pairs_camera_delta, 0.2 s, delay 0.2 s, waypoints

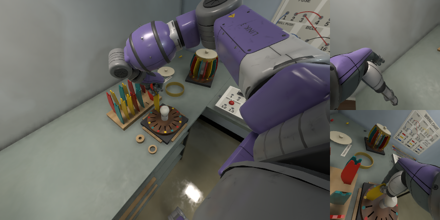R -43 -79 582, 7 61 79, 86 -44 27, 0, tips 15 38 124, 17 55 126, 7 45 62, -10 44 55. L -460 60 135, 0 65 76, 65 58 -49, 96, tips 15 12 123, 21 -106 124, 4 -106 125, -13 -107 122. Base. Head -41 49. Camera 554, 0 -65 -76

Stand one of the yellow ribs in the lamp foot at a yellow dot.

R: position x=-1 y=-31 z=-26 rotation rx=-0.3 ry=-0.6 rz=+0.4 thumb thumb_x=+0 thumb_y=-2 thumb_z=+0 index index_x=+0 index_y=+2 index_z=+0 middle middle_x=+0 middle_y=+0 middle_z=+0 ring ring_x=+0 ring_y=+0 ring_z=+0 | L: position x=+0 y=+0 z=+0 rotation rx=-0.1 ry=+0.0 rz=+0.0 | base forward=+0 left=+0 turn_left=+0.0
